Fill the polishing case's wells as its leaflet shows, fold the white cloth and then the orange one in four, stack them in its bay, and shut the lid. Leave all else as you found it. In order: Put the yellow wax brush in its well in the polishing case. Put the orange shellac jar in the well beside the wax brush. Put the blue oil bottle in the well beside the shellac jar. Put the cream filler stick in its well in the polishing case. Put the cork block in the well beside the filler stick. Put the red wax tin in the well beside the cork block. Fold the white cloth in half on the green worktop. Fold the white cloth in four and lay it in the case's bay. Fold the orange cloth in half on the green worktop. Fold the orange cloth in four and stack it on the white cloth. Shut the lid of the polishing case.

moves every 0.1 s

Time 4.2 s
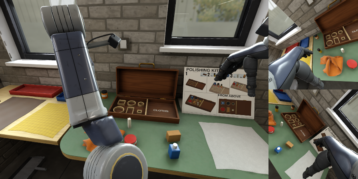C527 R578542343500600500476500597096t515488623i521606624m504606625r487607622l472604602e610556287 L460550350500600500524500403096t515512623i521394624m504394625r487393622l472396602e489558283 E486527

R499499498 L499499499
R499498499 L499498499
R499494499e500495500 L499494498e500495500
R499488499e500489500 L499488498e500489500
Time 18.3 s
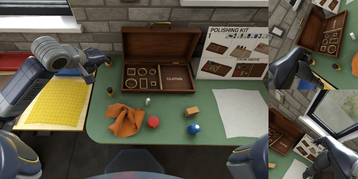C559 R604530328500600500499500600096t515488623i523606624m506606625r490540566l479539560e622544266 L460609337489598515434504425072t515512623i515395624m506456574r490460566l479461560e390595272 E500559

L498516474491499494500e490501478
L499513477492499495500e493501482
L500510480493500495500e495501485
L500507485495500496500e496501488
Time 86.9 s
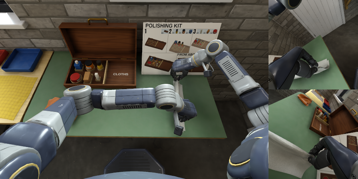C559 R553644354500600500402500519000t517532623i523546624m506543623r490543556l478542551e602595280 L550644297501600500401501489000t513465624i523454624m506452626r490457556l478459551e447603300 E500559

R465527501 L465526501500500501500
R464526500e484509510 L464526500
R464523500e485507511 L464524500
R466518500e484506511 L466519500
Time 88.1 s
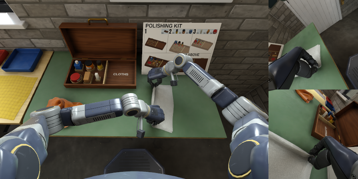C559 R526661355500600500402500519000t517532623i523546624m506543623r490543556l478542551e590601287 L523661298500600500401500489000t513465624i523454624m506452626r490457556l478459551e421612284 E500559

hold
Rt502527489i496489495m498492494 Lt505471487i497510495m498512492
Rt500512496i500506501m500508499r500498503l501498502 Lt503493497i501490502m500492499r500501502l500501501
Rt499494500i502522502m501521502r500499505l500499504 Lt501521501i502467503m500470502r500502507l501502506
Rt498486501i502525501m501529502r500498506l500498505 Lt501532501i501460501m501463500r500502509l501502507
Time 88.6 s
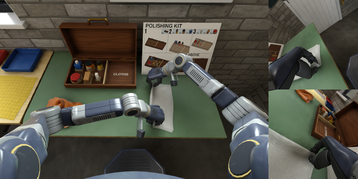C559 R526661355500600500402500519010t516533623i524558627m507557624r490541560l478540554e590601287 L523661298500600500401500489024t515473625i525433627m507433627r490459561l479460555e421612284 E500559

Rt498483502i500521500m500523502 Li499473499m499471499
Ri500512499r500500502l500500502 Lt500515499i498486498m499486498r500500502l500500503
Rt500497500r500500502l501500502 Lt500504499r500500501
Ri500501499r500500502 Lr500500501
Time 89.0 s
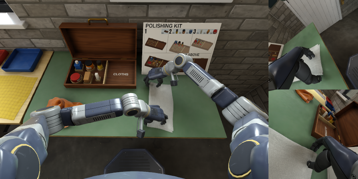C559 R526661355500600500402500519040t515519624i524574625m507575625r490541564l479539558e590601287 L523661298500600500401500489067t515494624i524412625m506412625r490460566l479461559e421612284 E500559

Rr500500502l500500502
Rr500500502l500500502
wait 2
R500493499 L500494499
R500482499 L500484499
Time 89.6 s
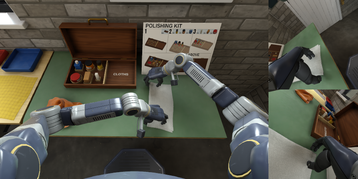C559 R526659355500600500402500519040t515519624i524574625m507575625r490541566l478539560e590601287 L523659298500600500401500489068t515495624i523412625m506412625r490460566l479461559e421612284 E500559

R502469498501501502500 L503477506500498500500e502492512
R506459496501502504500 L508475519500495500500e509490518
R519462490501503505500 L513480528500491500500e515492518
R536476483501504506500e524502470 L516491533500486500500e518496513
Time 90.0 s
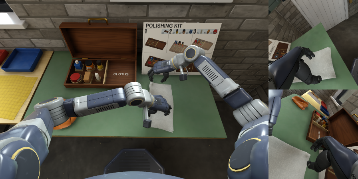C559 R532643353494600502403494523040t515519624i524574625m507575625r490541566l478539560e597599283 L527650308500600500402500479068t515495624i523412625m506412625r490460566l479461559e425608291 E500559

R547488478502504506500e522507459 L517499536500483500500e520498510
R550494476502504507500e517510456 L517503537501482500500e522497509
R550496476502504507500e512510458 L514505532501483499500
R549496477501503507500e508508461 L509507522501483499500
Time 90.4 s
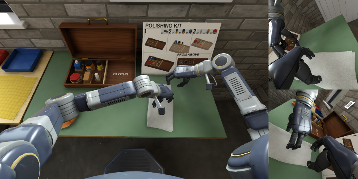C559 R553641343484598506406483528040t515519624i524574625m507575625r490541566l478539560e604603264 L534651323500600500411500454068t515495624i523412625m506412625r490460566l479461559e433607295 E500559

R549496477501503506500e505505465 L505507512501483500500
R549496477501504506500e504503469 L502505505500483500500
R548496477501503505500e504500473 L500503502500483499500
R546496478501502504500e504498479 L499502500501482500500
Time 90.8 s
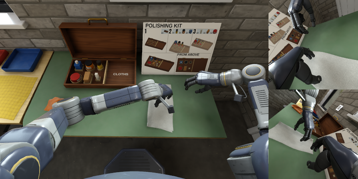C559 R575639334475596510409474532040t515519624i524574625m507575625r490541566l478539560e606605250 L535654326500600499426500433068t515495624i523412625m506412625r490460566l479461559e438610293 E500559

R539496482501502503500e504496485 L499502500501482500500
R528497486500501502500 L500502500500483500500
R517498491500500501500 L500502501500483500500
L499503501500482500500
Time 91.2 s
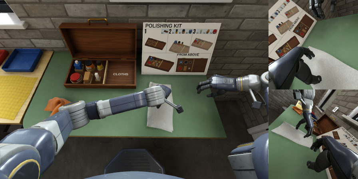C559 R586638329472595511411470534040t515519624i524574625m507575625r490541566l478539560e607604244 L535655326500600500446500416068t515495624i523412625m506412625r490460566l479461559e443613290 E500559

L499503500500482500500
L500502499501482500500
L500502500501483500500
L499503499500483500500
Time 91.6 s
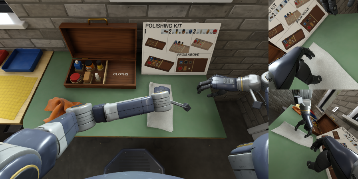C559 R586638329473596511410471533040t515519624i524574625m507575625r490541566l478539560e607603245 L535656327500600500471500404068t515495624i523412625m506412625r490460566l479461559e449614288 E500559

L499503499500483500500
L500503499500484500500e515497503
L499502500500487500500
L499502500500490500500
